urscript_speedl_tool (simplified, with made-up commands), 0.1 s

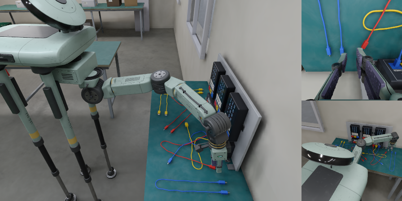R 270 700 476, 20 98 -1, 6 0 100, 22. Base. Camera 777, -1 59 81, 100 2 0

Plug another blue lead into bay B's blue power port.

speedl(in_tool([-0.002, -0.189, 0.053, 0.01, -0.01, 0.03]), a=5)
rq_move(209)
set_base([0.000, 0.000, 0.00])
